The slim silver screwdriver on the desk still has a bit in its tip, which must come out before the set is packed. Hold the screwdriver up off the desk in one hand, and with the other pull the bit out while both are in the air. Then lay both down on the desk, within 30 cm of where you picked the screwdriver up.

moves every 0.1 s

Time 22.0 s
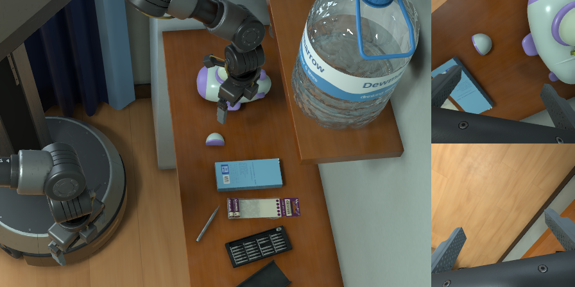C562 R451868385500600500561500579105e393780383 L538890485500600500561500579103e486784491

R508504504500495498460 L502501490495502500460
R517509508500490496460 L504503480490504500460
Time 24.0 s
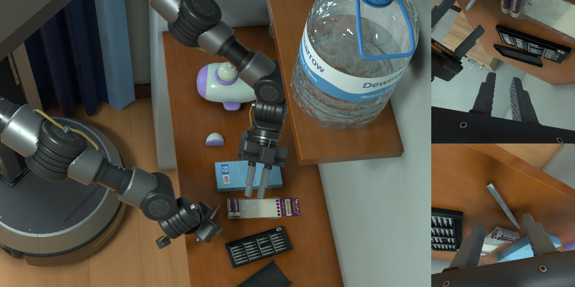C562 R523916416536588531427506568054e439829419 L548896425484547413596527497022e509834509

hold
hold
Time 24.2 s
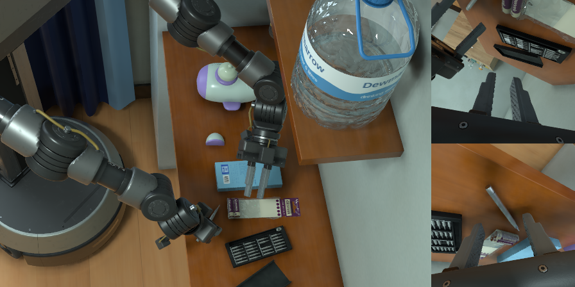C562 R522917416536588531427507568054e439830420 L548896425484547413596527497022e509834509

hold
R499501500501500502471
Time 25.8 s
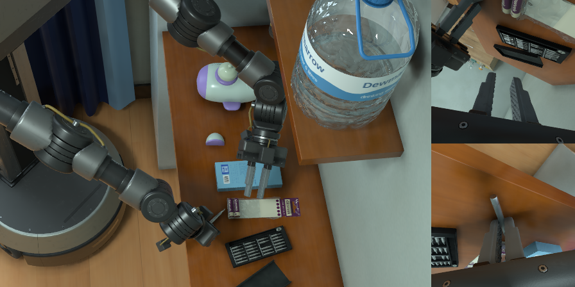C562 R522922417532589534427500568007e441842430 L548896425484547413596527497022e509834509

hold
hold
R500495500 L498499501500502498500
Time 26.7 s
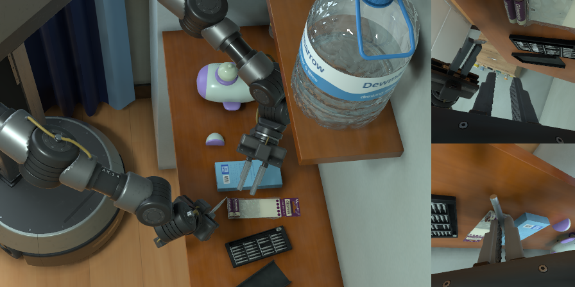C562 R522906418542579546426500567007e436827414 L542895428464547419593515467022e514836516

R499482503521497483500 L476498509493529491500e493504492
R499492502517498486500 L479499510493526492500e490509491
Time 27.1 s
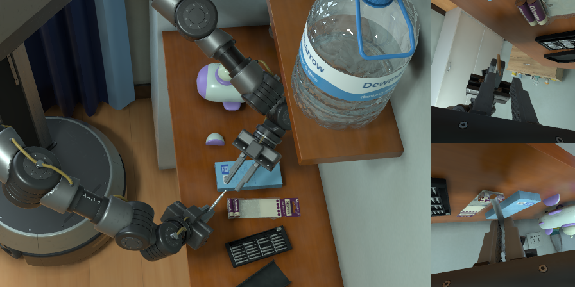C562 R522903419552561560424500565007e428834406 L534895431445545430580503439022e510838513

L495499504497507498500e495507497
L497499501
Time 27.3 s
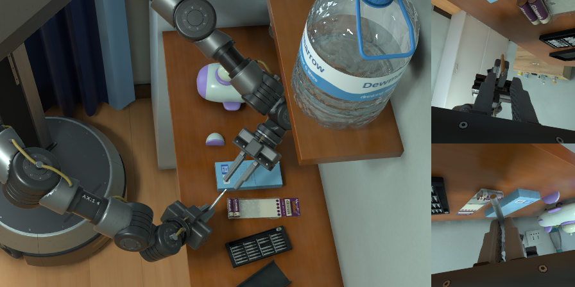C562 R522902419553559561424500566007e427835405 L534894432442545432576500435022e510839512

L498500500499501500500
hold
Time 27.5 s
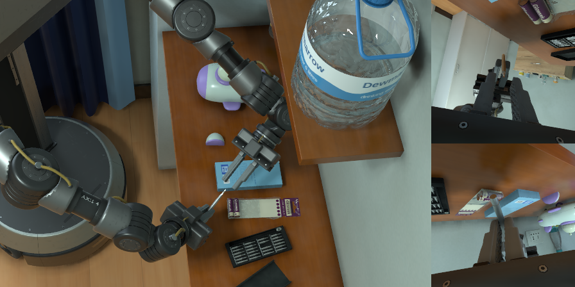C562 R522902419553559561424500566007e427835405 L533894432441544432575500434022e509840512

hold
hold
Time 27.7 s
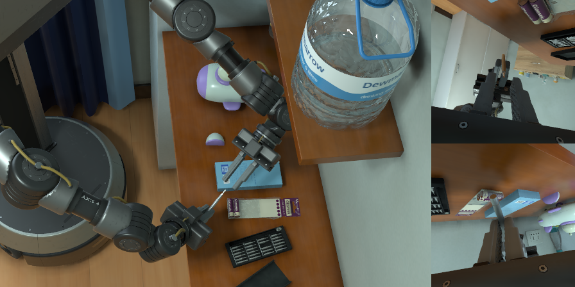C562 R522903419553559561425500566007e427835405 L533895432441544432575500434022e509840512

hold
L497500496
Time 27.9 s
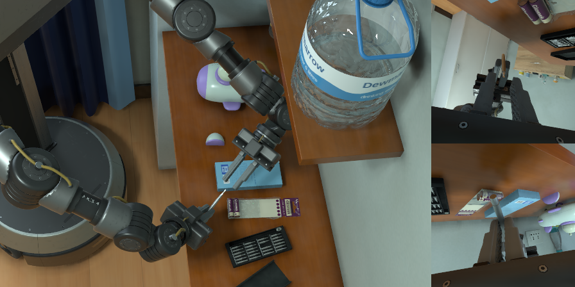C562 R522903419553559561424500566007e427835405 L533895432441544432576500434022e509840512

L495501493e493505494
L493503490e490508493
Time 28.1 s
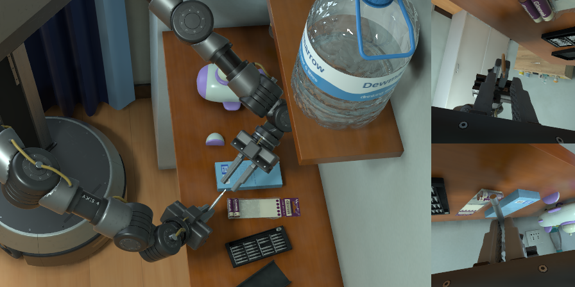C562 R522902419553559561424500566007e427835405 L532895430441544432575500434022e508841511

L492504489e492508495
L492504490e496506498
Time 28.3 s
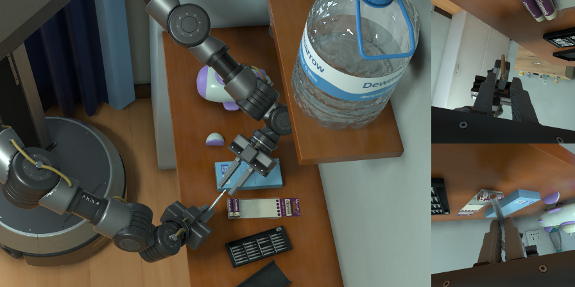C562 R522903419553559561424500566007e428835405 L530896428441544432575500434022e506842510

L494503493e499504500
L497502496e501503502
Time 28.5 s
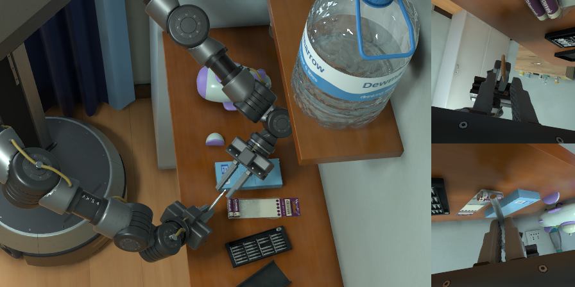C562 R522903419553559561424500566007e428835405 L529896427441544432575500434022e506843510

L499501499
hold
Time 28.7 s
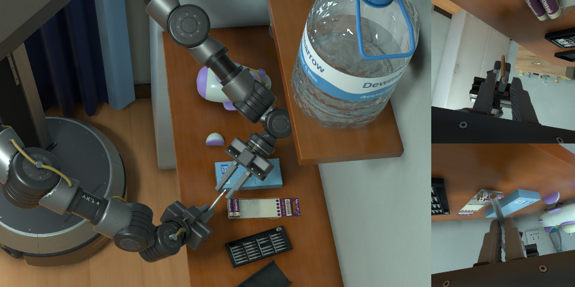C562 R522903419553559561424500566007e428835405 L529896427441544432575500434022e506843511

hold
hold
L500500500500500500478
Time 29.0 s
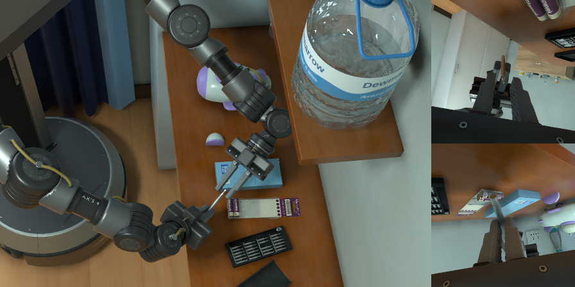C562 R522903419553559561424500566007e428835405 L529896427441544432576500434022e506843511

hold
hold
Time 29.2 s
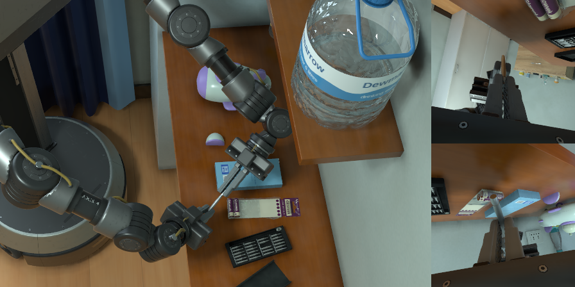C562 R522903419553559561425500566007e427835405 L529897427441544432575500434004e506843511

hold
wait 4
L502498502e496501496
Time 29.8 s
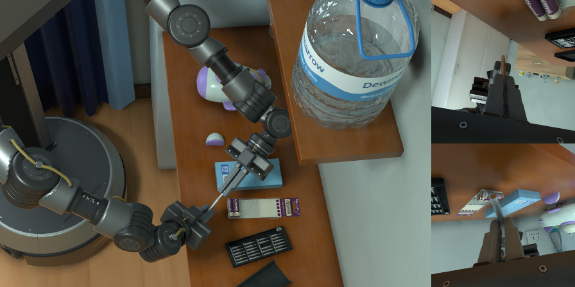C562 R522903419553559561425500566007e427835405 L529897427441544432575500434003e506843511

L504496505e492503492
L506495507e492504493
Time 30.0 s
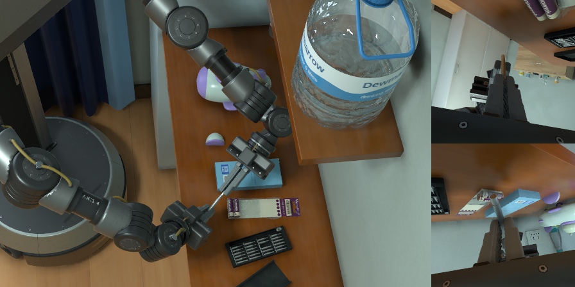C562 R522903419553559561425500566007e427835405 L530896428441544432575500434003e505844509

L505495507e494504495
L506495508
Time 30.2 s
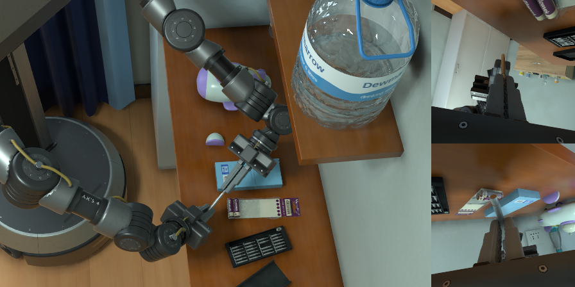C562 R522903419553559561425500566007e428835405 L531895429441544432575500434002e503845508

L507494509
hold
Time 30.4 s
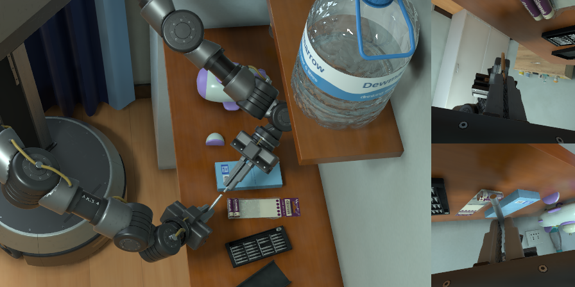C562 R522903419553559561424500566007e427835405 L532894431441544432576500435003e503845508

hold
L500500500
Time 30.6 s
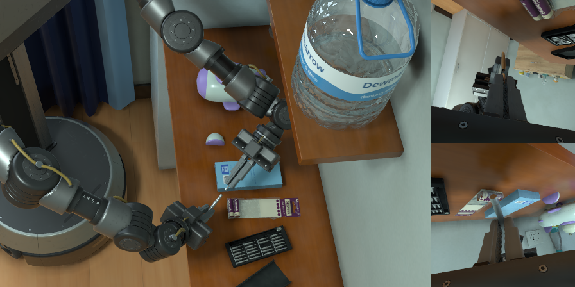C562 R522903419553559561424500566007e427835405 L533894431441544432575500434003e503845508

hold
hold
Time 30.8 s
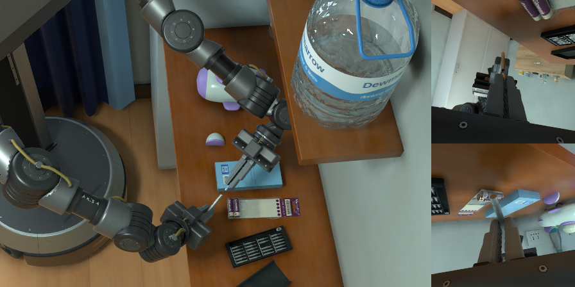C562 R522903419553559561424500566007e427835405 L533894431441544432576500434003e503845508

hold
R501501499498503502500 L495504500502502498500
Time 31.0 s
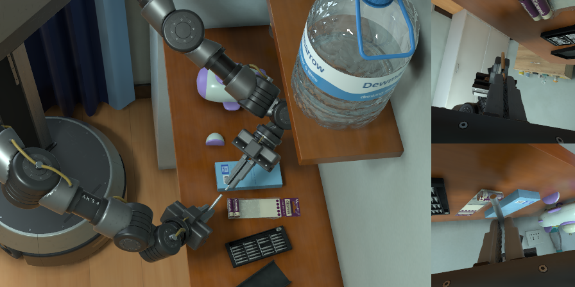C562 R522903419553559561424500566007e427835405 L533894431441544432576500434003e503845508

R503503496495506505500 L490509500504504496500
R507506492492512510500 L482517500508507492500
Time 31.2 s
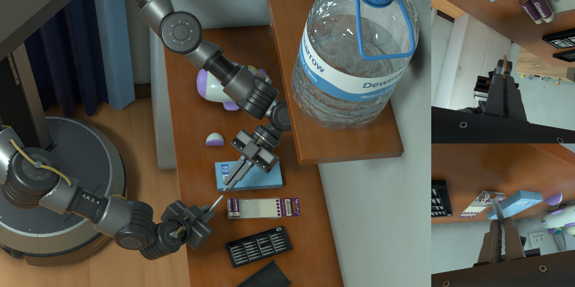C562 R522903418554562557427500568007e427833405 L531895431441547435574500433003e501846507

R509509489489516515500 L476524500511510488500
R511513487485521519500 L469530499514513485500
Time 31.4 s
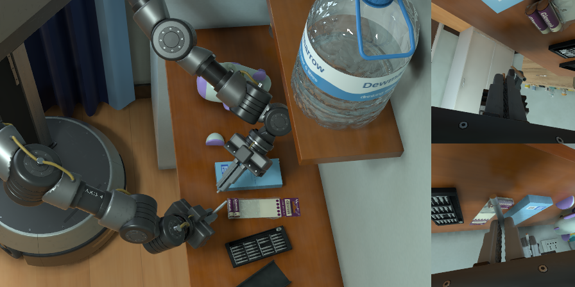C562 R524905416553571547435497576007e430831406 L527900431441556442569499428003e496848504

R511515485484523520500 L467533499515514484500
R508523489487519516500 L473534500512512486500
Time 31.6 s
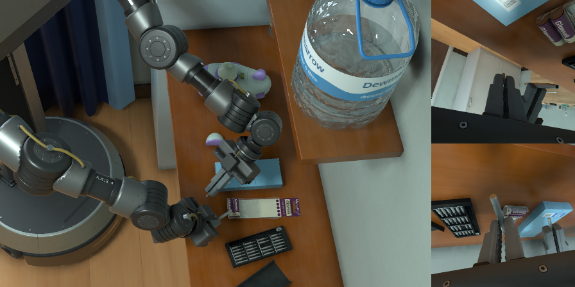C562 R526907414549579535445497583007e435828413 L522905431442566451564499423003e490852501

R506529492491512510500e525522554 L481532500508508490500
R503528497495506505500e513528542 L491526500
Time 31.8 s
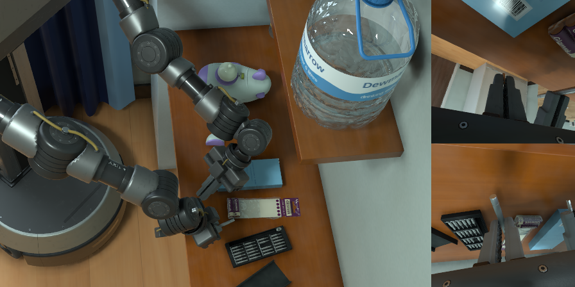C562 R527914411544587522457499590007e441832423 L516913431446575463556499417003e488854500

R502521499e504524524 L497520499502501499500
R500516499e499519511 L502514501
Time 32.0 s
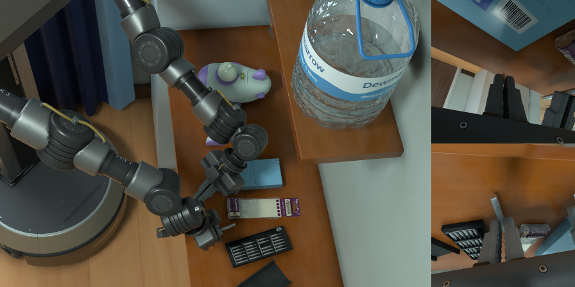C562 R528918411542588519458500591007e442837429 L515918431446576464556500417003e490853501

R500512500e497515505 L503510502
R500507501e498509503
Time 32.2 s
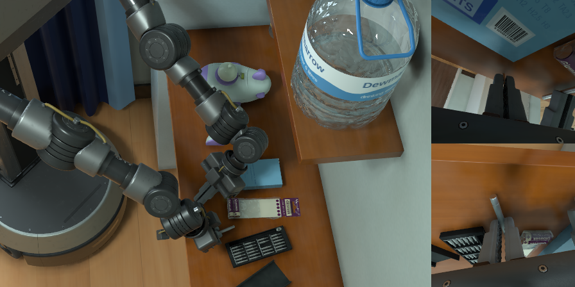C562 R528921411542588519458500591007e442840430 L516920431446576464555500417003e493851503

R500502501500499500517 L502503501500499499517
hold
